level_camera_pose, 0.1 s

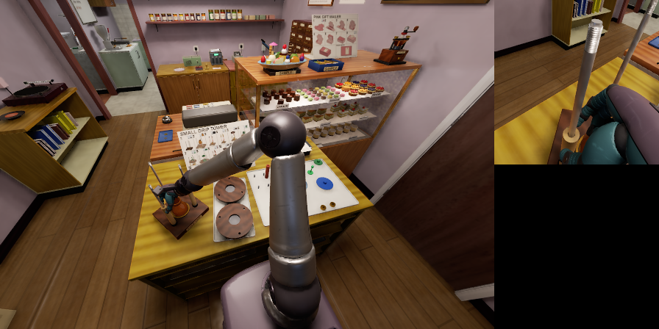R -339 602 366, -34 88 -33, -70 -1 71, 19, tips 15 23 124, 15 71 125, 6 44 74, -10 41 66, -22 40 59. Base. Camera 774, 0 70 72, 100 0 0
R415650342466588467430499571019t500500500i500500500m500500500r500500500l500500500 B500500500

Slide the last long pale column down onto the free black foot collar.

R419645342465588467430499571019i500501500r500499500l501499501
